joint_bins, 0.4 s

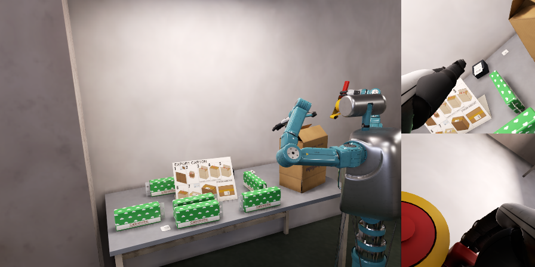R joints 69 72 26 71 81 -80 -98, 418 -691 1409, 85 -51 -15, 53 79 30, 16, tips 14 29 124, 23 60 125, 6 60 125. L joints 98 57 -33 125 93 -108 45, 386 240 1251, 8 -3 -100, -94 34 -9, 30, tips 55 -104 74, 27 -144 97, 4 -153 102. Torso joints 305. Base. Camera -341 1588 1607, 71 -67 -21, -69 -72 -5

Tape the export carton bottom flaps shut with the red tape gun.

133 121 129 122 127 123 121 4 128 128 128 128 128 128 128 128 128 128 128 128 127 128 128 128 80 128 128 128 128 128 128 128 128 128 128 128 128 128
